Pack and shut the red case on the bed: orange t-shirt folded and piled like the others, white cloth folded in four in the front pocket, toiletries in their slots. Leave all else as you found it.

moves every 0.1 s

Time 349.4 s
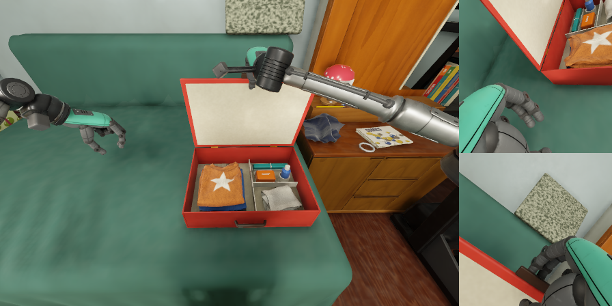C543 R515549388499579562499438579029t515525625i524569625m506569625r490540566l478539560e584536286 L409589353500600500428500431033t515477625i524429625m507428626r490460566l478461559e387559258 E500527

R500501486
R500502487501500500500
R500502488
R500502488501500500500
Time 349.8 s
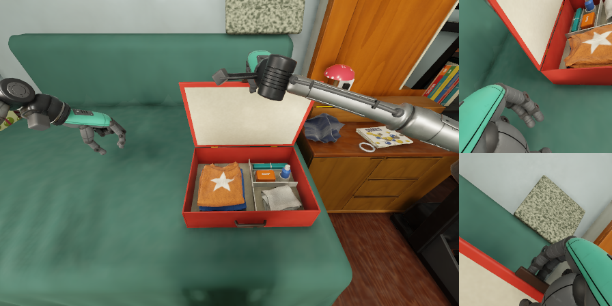C543 R515550382499578563499437578029t515525625i524569625m506569625r490540566l478539560e588537284 L409589353500600500428500431033t515477625i524429625m507428626r490460566l478461559e387559257 E500527

R500501490
R501501494
hold
hold
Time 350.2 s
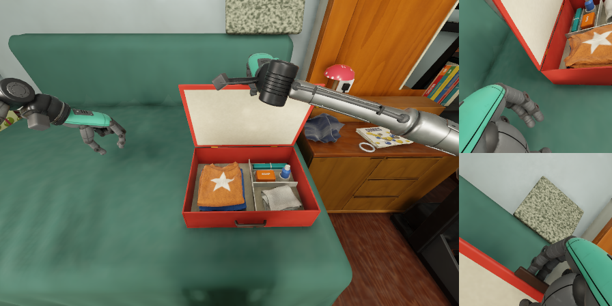C543 R516551379499577564499436577029t515525625i524569625m506569625r490540566l478539560e589538284 L409589353500600500428500431033t515477625i524429625m507428626r490460566l478461559e387559257 E500527

hold
R499501495
R500502489501500500500
R500504485502500500500e508500496
R501504485502500500500
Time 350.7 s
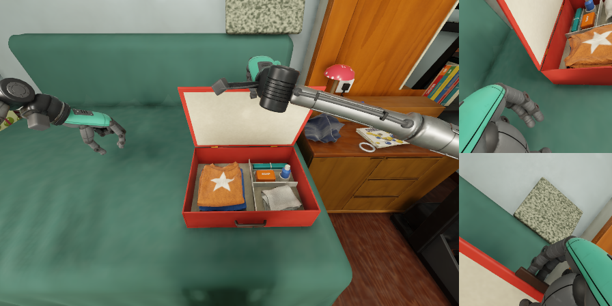C543 R515551375499576565499435576029t515525625i524569625m506569625r490540566l478539560e591538282 L409589353500600500428500431033t515477625i524429625m507428626r490460566l478461559e387559257 E500527

R500505485
R500505484501500500500
R501506483502500500500
R500506482502500500500t500504500i500497500m500498500
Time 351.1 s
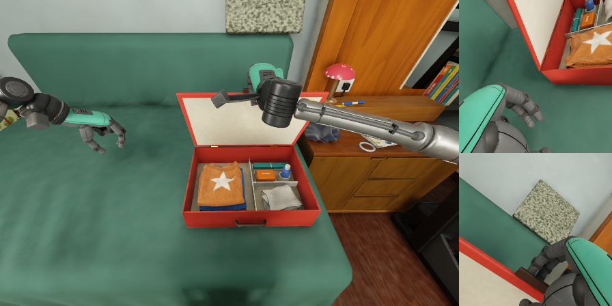C543 R515553368499575567499433575029t515525625i524569625m506569625r490540566l478539560e594540280 L409589353500600500428500431033t515477625i524429625m507428626r490460566l478461559e387559257 E500527

R500507482502500500500t500505500i500495500m500495500
R500508482502500500500t500502499i500498500m500498500
R501509482502500500500t500506498i500498499m500498499r500500499
R501510481502500500500t501511498i500496499m500497499r500500497l501500497e508503494
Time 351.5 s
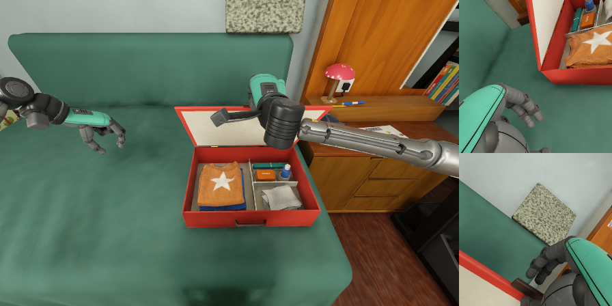C543 R516557361499572569499431572022t515529624i523565625m506565625r490540566l478539560e597542278 L409589353500600500428500431033t515477625i524429625m507428626r490460566l478461559e387559257 E500527

R500511480502500500500t501515496i499494498m500494498
R500510481502500500500i499495499r500500497
R500512481502500500500t499492502i500502501m500502501r500500502l500500502
R500513481502500500500t499487504i501504502r500500502l500500502
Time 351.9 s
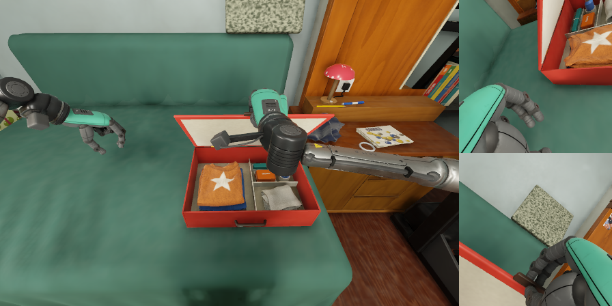C543 R516561353499570571499429570007t516539622i523561624m506561623r490540563l479539557e599545276 L409589353500600500428500431033t515477625i524429625m507428626r490460566l478461559e387559257 E500527

R501514481502500500500t499488503m500503502r500500502
R501515481502500499500r500500501l500500501
R500515481502500500500t500498500e503506496
R500515482502500500500e502506496
